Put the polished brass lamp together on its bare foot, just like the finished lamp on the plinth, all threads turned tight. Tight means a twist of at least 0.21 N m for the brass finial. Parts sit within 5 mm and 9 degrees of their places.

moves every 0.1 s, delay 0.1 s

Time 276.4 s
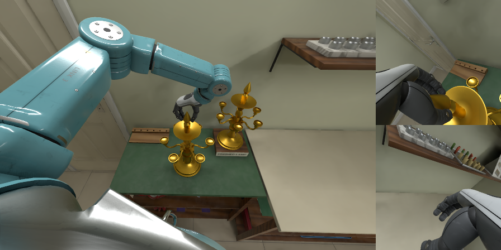C546 R623551293492599510576500565053t515513624i524580625m506580625e632541214 L500600354500600500594500465028t515475625i524433625m507431625e458528330

L500500500500509500500t503469488i497519494m499518493
L500500500500519500500t503468487i497519494m499517493
L500500500500532500500t502468487m499517493e483490500
L500500500500545500500i498519494
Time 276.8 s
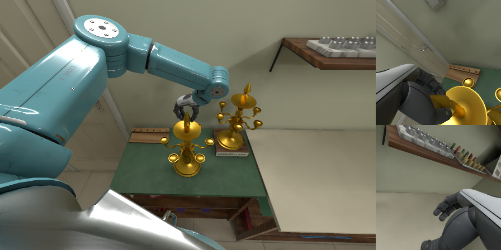C546 R623551293492599510576500565053t515513624i524580625m506580625e632541214 L500600354500600500586500448024t516473624i523435625m505434625e456527330

L500500500500553500500
L499500500500556500500
L499500500500556500500
L500500500500556500500
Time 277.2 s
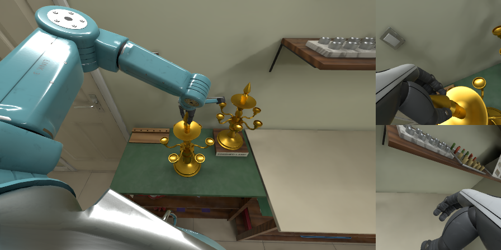C546 R623551293491599510576500565053t515513624i524580625m506580625e632541214 L500601354500600500527500404023t515474624i525436626m505435625e442524330

L500501500499556500500
L499500500499556500500
L499500500500552500500
L499501500500545500500
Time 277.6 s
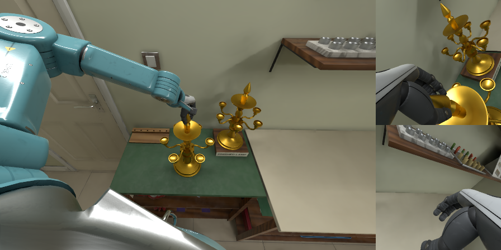C546 R623551293491599510576500565053t515513624i524580625m506580625e632541214 L500601354499600500449500414023t515473624i525436626m505435625e422526326

L499501500499540500500i496518493m501515494
L499500501499536500500
L499500501499534500500e493511499
L499500502500532500500e495524502
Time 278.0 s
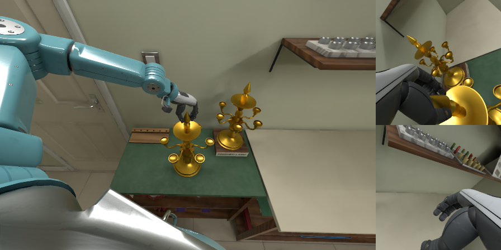C546 R623551293492599510576500565053t515513624i524580625m506580625e632541214 L500601354499600500411499455023t515474624i524436626m506435625e415526323

L499501502500533500500e499529504
Re500500499 L499501502500538500500e506534506
L499500502499543500500
L499500502499548500500
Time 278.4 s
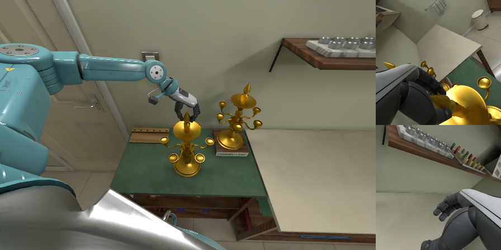C546 R623551293492599510576500565053t515513624i524580625m506580625e632541214 L500600354500600501400500504024t515474624i524436625m507435625e414537324

L500501501500553500500
L500500501500556500500
L500500502500556501500
L501500501500549501500
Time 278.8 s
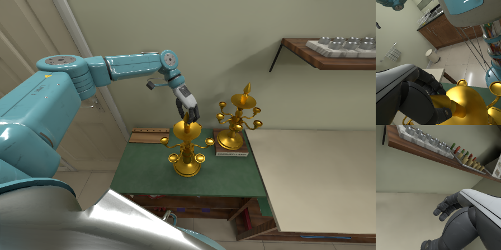C546 R623551293492599510576500565053t515513624i524580625m506580625e632541214 L500601354501600500430500572023t516473624i524435625m507434625e428544330

L501500501500538501500e543496505
L501500501500523501500
hold
hold
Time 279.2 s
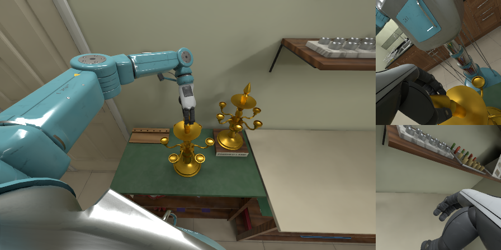C546 R623551293492599510576500565053t515513624i524580625m506580625e632541214 L500601354501600500470501595024t516474624i524435625m507435625e445544332

hold
Lt501478493i498512496m499510497
L501501501500499501500t500495499i499503499m500502499
L501501501500498501500t500501500i500499500m500499500
L501501501500495501500t500501500i500499500
L501501501500486501500t500502500i500499500m500499500
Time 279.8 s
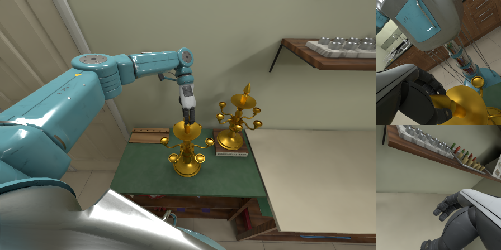C546 R623551293492599510576500565053t515513624i524580625m506580625e632541214 L500601354501600500469500595026t516475624i525434626m506433625e445544332

L500501501500476500500t500502500i500498500m500498500
L499500500501462500500t500506500i499493500m500493500e460497496
L499500500500450500500t500506500i499491499m500492500
L499499500500445500500t500504500i499494499m500495500e448492487
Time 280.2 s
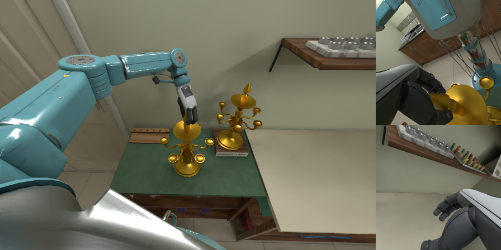C546 R623551293491599510576500565053t515513624i524580625m506580625e632541214 L500601354500600501440499580033t516478624i525430626m507430625e435544331

L500499500500445499500i500498500
L501499499500449499500e463483486
L500500499500454499500i500501500
L500499500500459499500t500499500
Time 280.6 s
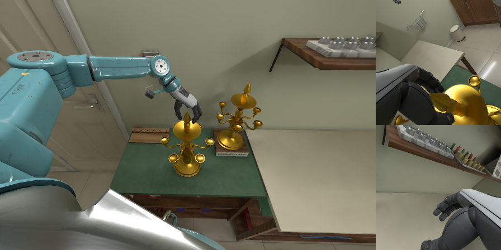C546 R623551293492599510576500565053t515513624i524580625m506580625e632541214 L500601354499600501401499516042t516482624i524424625m507425625e417539326

L500499499500462499500e491484494
L500500499500464499500e494490496
L501500499500464500500e496505499
L500501500499460500500
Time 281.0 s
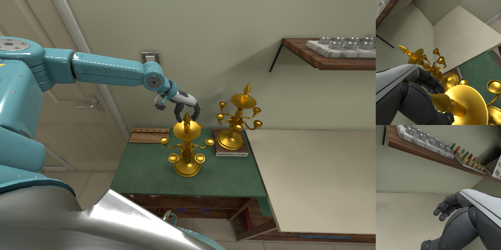C546 R623551293492599510576500565053t515513624i524580625m506580625e632541214 L500601354499600500408500461041t516481624i524425625m507425625e412533323

L500500502500455499500
L501499501501450499500
L501499501501446500500
L501499501501444500500
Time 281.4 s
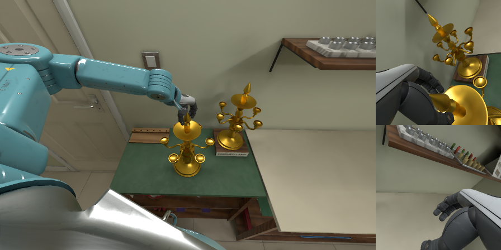C546 R623551293492599510576500565053t515513624i524580625m506580625e632541214 L500601354500600499448499415041t516481624i524425625m507425625e416537325

L501500501500444500500e550499516
L500501500500444501500
L500500500500443501500e553501509
L500500499499443501500e552492505
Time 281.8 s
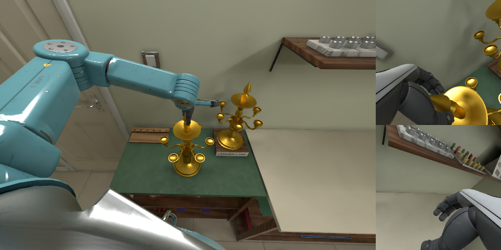C546 R623550293492599510576500565053t515513624i524580625m506580625e632541214 L500600354501600500525500403041t516481624i524425625m507425625e434537331

Re500497499 L500500499499444501500m500501500e551479500
L500499500500452501500t500496500i500504500m500505500e543475496
L500500500500463501500e532482495
L500499500500478501500t499496500i500504500m500505500
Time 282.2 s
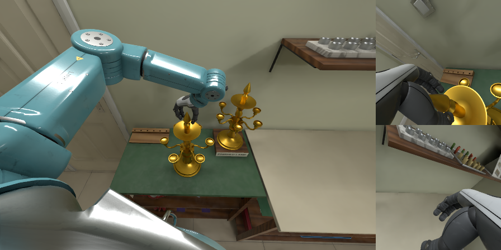C546 R623551293492599510576500565053t515513624i524580625m506580625e632541214 L500601354501600500585499447039t516480624i524426625m507426625e453531331

Lt499497500i500504500m500505500e510493498
Lt500497500i500504500m500505500
Lt500496500i500504500m500505500
Lt500501500i500504500m500500499
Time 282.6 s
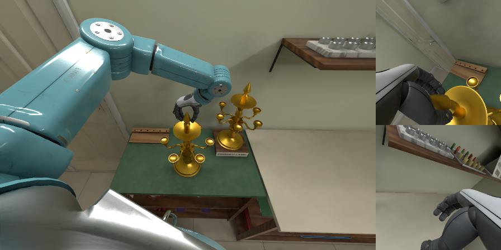C546 R623551293492599510576500565053t515513624i524580625m506580625e632541214 L500601354500600500594500465030t515476624i524432625m507432626e459528330

L501500500500501500500t500498500i500501500m500502499
L501500500500509500500t501485496i499506498m499509497
L501500500500520500500t502474492i498511496m499514495
L500500500500534499500t502476493
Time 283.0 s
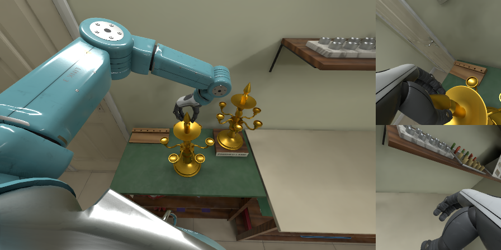C546 R623551293492599510576500565053t515513624i524580625m506580625e632542214 L500601354500600500592500461027t515475624i524433625m506433625e458528330

L500500501500547499500i499511497m500513495
L500499501500554500500t502475492i499513497m500514495
L500500500500556500500t502471490i498514496m500516494
L500500500500556500500t503468487i498515495m500517493e452495494
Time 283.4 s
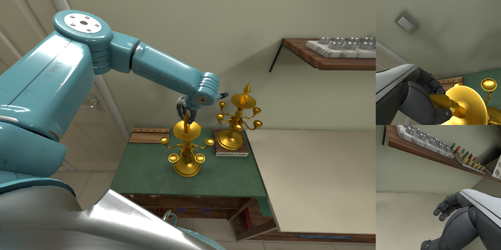C546 R623551293492599510576500565053t515513624i524580625m506580625e632542214 L500601354500600500552500415025t516474624i524434625m506434625e446525331

L500500500500556500500t503467487
L500500500500556500500e449509489
L500500500500556500500i497515495
L500500500500551500500
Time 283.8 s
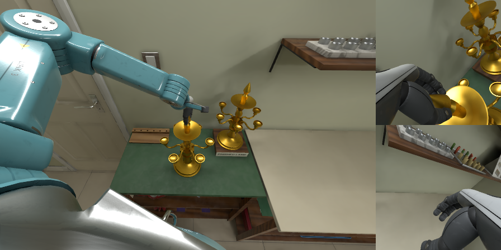C546 R623551293491599510576500565053t515513624i524580625m506580625e632542214 L500601354500600500475500403024t516474624i525435625m507434625e426525327

L500500500500544500500
L500500500499539500500
L500500500499535500500
L500500500500533499500e496506499
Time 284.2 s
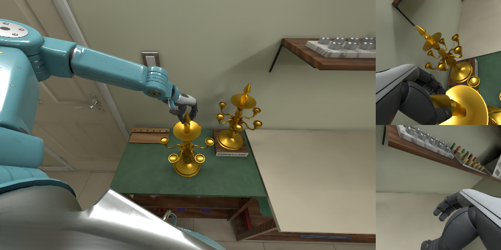C546 R623551293492599510576500565053t515513624i524580625m506580625e632542214 L500601354499600500421499439024t516473624i524434625m507434626e415527323

L500500500500531500500e497520502
L500500501500533500500e497529503
Re500501500 L500500501500538500500e504534506
L500500500500543500500e513533508
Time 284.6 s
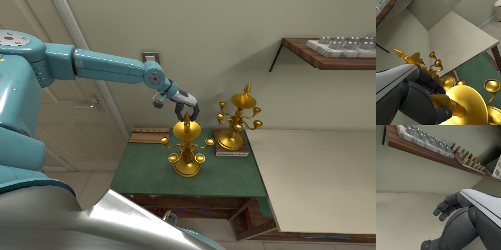C546 R623551293492599510576500565053t515513624i524580625m506580625e632541214 L500601354499600500402499481024t516474624i524434625m507434625e414532324

L500500500500548500500
L500500500500553500500
L500500500500556500500e547508514
L500500500500556500500
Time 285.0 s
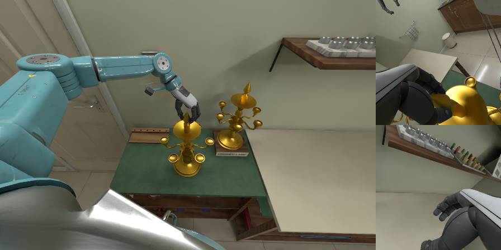C546 R623551293492599510576500565053t515513624i524580625m506580625e632541214 L500601354500600500411500546024t516473624i524434625m507434626e423543328

L500500500500550500500
L500500500501539500500
L500500500501524501500e526496502
L500500500501511501500
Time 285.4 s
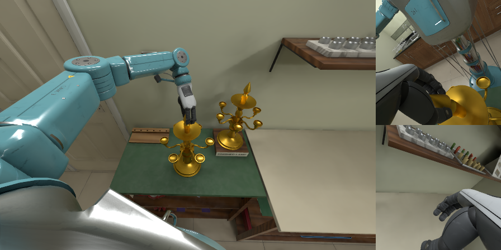C546 R623551293492599510576500565053t515513624i524580625m506580625e632541214 L500601354501600499461501592024t516473624i524434625m507434625e442545332

Lt500471489i498514495m498515493
Lt499477493i499510497m499512495
hold
Lt499484496i499508498m500509497
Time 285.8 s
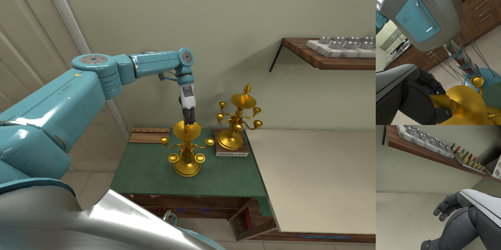C546 R623551293492599510576500565053t515513624i524580625m506580625e632541214 L500601354501600500470500595024t516473624i524434625m506434625e445544332

L500500501500499501500t500495499i499502499m500503499
Lt501500500i499499500m499500500
L500501501500498500500t501501500i500499500m500499500
L500501500500495500500t500501500i500498500m500499500
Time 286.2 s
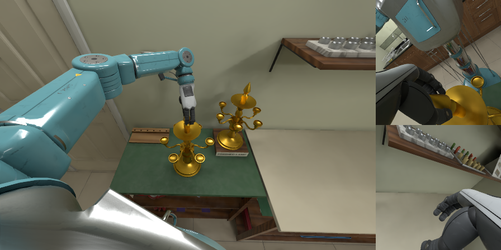C546 R623551293492599510576500565053t515513624i524580625m506580625e632541214 L500601354500600500469500595027t516475624i524433625m506433626e446544332

L500500500500486500500t500502500i500498500m500498500
L500500500500474500500t500506499i500494500m500494499
L499501500500460500500t500507499i500493500m500493499
L499500500500450500500t499504500i500495500e449495490
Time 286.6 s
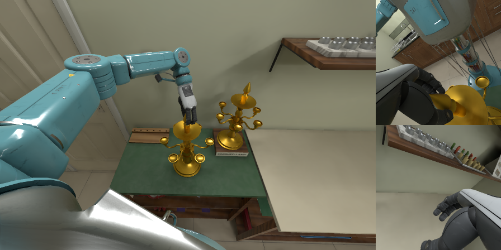C546 R623551293491599510576500565053t515513624i524580625m506580625e632541214 L500601354499600500451500587033t516478624i524430625m506430626e439544332

L499500500500445499500i500499500
L500499500500445499500
L500499500500450499500e464487486
L500499500500455499500
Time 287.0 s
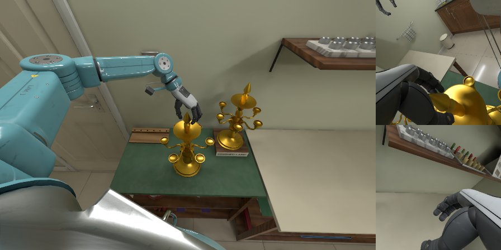C546 R623551293491599510576500565053t515513624i524580625m506580625e632541214 L500601354499600500405499531042t515482624i524425625m506425625e420542327

Re500499500 L500500499501459499500e483481491
L501500499500462499500
L501499499500464499500e494496497
L500500499500463500500
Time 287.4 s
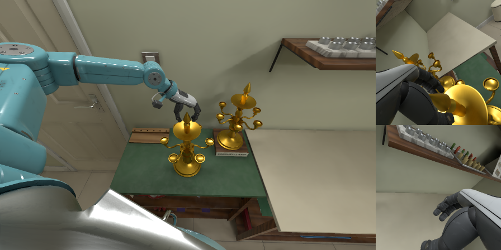C546 R623551293492599510576500565053t515513624i524580625m506580625e632541214 L500601354499600500404499471042t515482624i524426625m506425625e412535323

L500500500500459500500
L501500501500457499500
L501499502501453499500
L501499501501448500500e533501515
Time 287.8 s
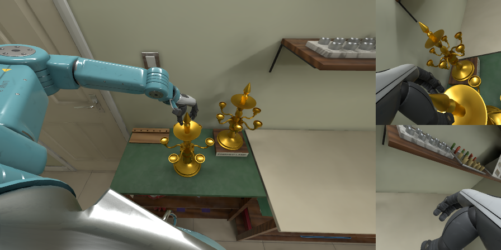C546 R623551293492599510576500565053t515513624i524580625m506580625e632541214 L500602354499600499434499425042t515482624i524426625m506425625e413537324

L501500501501444500500
L501500500500443500500e550498516
L500500500500443500500
L500500500500444501500
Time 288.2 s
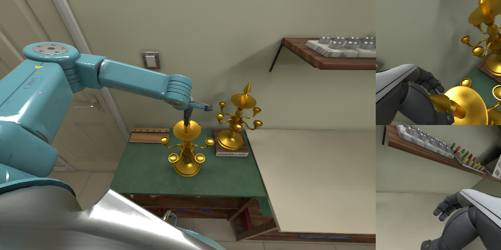C546 R623551293492599510576500565053t515513624i524580625m506580625e632541214 L500601354501600500505500400042t515482624i524426625m506425625e429537330

L500501499499444501500e551497505
Re500501500 L500501499499444501500t500498500i500501500e550482500
L500499500500451501500t500494500i500505500m500504500e542478497
L500499500500463501500e532483496
